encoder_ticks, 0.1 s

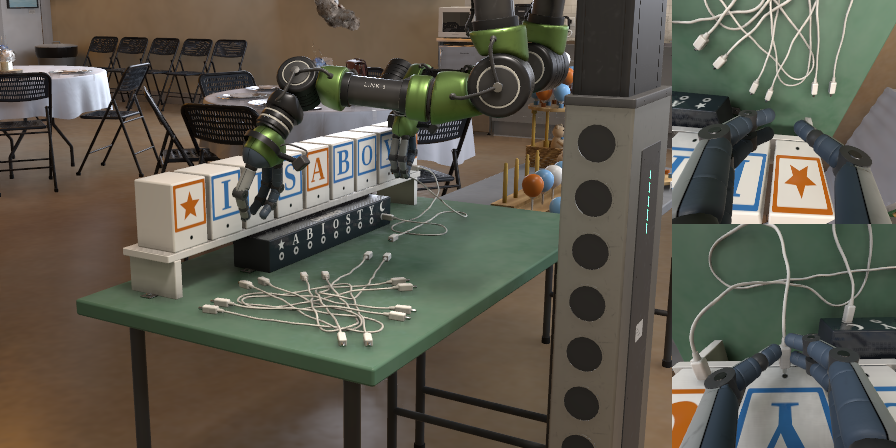R joints 3 -1 90 -40 -83 -93, 472 -313 915, 5 0 -100, -7 100 0, 5, tips 0 -11 144, 12 9 146, -12 13 147. L joints 16 -16 111 -36 -73 -97, 406 371 961, 25 0 -97, 0 100 0, 21, tips 0 20 145, 12 -18 146, -12 -18 146. Torso joints 813. Base. Camera -579 1659 1328, 52 -82 -24, -85 -53 -1
2085,2042,3071,1595,1106,985,5,0,-11,144,12,9,146,-12,13,147,2235,1870,3310,1636,1221,947,21,0,20,145,12,-18,146,-12,-18,146,813,0,0,2048

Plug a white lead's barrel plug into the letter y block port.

2085,2046,3066,1595,1107,984,0,0,2,138,12,1,142,-12,-1,141,2235,1870,3310,1636,1221,947,21,0,20,145,12,-18,146,-12,-18,146,813,0,0,2048
